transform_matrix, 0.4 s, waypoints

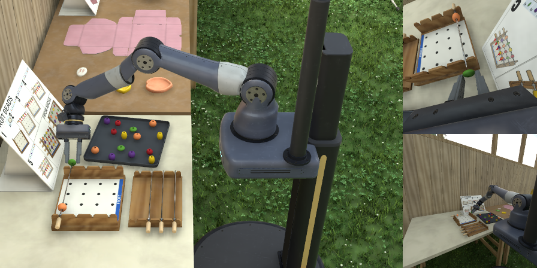R 680 19 53, 1 71 -71, 100 -1 0, 26. Base. Camera 316 1633 1376, -4 -80 -60, -100 3 2
matrix: 0.010 1.000 0.006 0.680 0.707 -0.012 0.707 0.019 0.707 -0.003 -0.707 0.053; gripper: 0.026
base: 0.000 0.000 0.000

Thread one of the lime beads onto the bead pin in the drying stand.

matrix: 0.010 1.000 0.006 0.680 0.707 -0.011 0.707 0.022 0.707 -0.003 -0.707 0.053; gripper: 0.000
